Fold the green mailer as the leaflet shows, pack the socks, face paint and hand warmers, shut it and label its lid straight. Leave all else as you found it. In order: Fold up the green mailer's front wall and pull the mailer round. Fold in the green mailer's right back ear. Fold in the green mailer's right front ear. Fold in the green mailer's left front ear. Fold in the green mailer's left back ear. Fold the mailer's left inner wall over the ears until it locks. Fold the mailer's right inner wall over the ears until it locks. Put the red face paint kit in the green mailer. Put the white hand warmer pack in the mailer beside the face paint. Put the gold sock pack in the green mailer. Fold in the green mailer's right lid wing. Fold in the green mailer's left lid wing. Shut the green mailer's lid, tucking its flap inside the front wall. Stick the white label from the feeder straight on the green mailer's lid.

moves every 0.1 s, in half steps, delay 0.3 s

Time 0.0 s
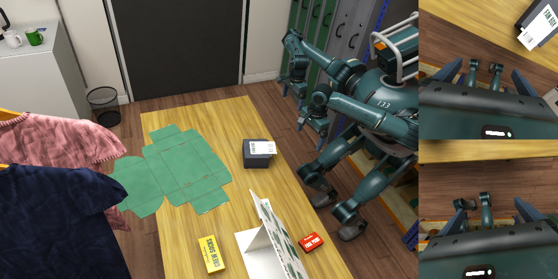C545 R591731543500600500457500590110e598688617 L592717468500600499458501591110e655675430

hold
B503499500
B512495501
B523490502
B535486503
B544482504
B552479504
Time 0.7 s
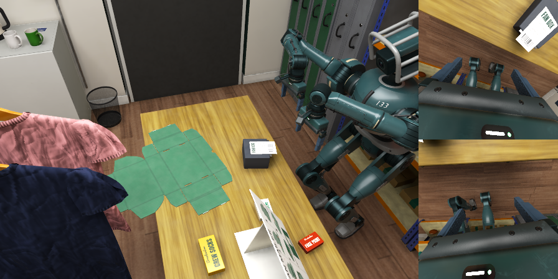C545 R588731543500600500457500590110e596688617 L589717468500600499458500591110e653675430

B557476504
B560475505
B560476505
B558477505
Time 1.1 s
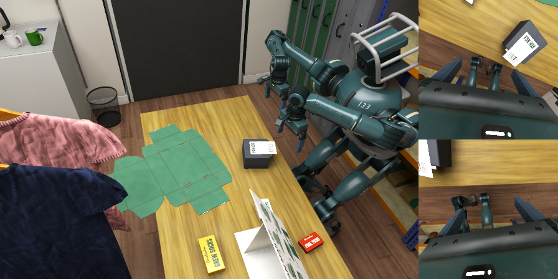C545 R567731540500600500456500590110e576688615 L568717466500600499457501590110e635675429

B554478504
B548480504
B539484503
B528489503
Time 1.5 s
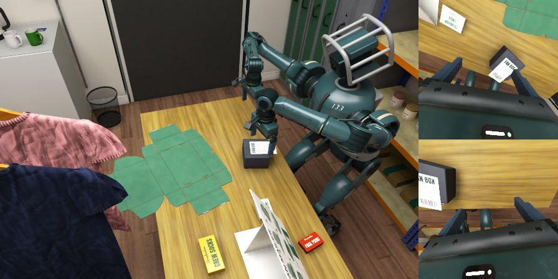C545 R539731537500600500455500589110e548688612 L542718462500600500456501590110e609675426

B516494502
B506498500
hold
hold
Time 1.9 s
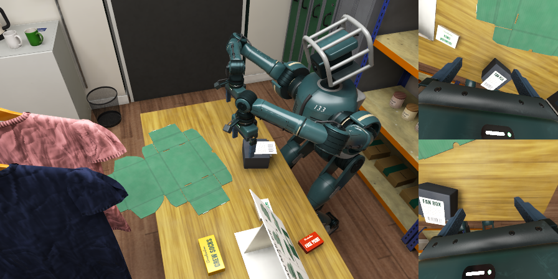C545 R522731535500600500454500589110e528688610 L525718460501600500455501589110e591675425

hold
hold
R495504496500494500500 L498504504503494501460
R489506493500488500500 L494510506505488502460
